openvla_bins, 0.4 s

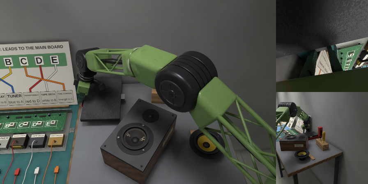R -268 30 1079, -32 66 68, 1 72 -69, 31. Base. Camera 840, -2 -69 -72

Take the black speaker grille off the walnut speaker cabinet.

128 130 130 128 127 128 108 128 128 128
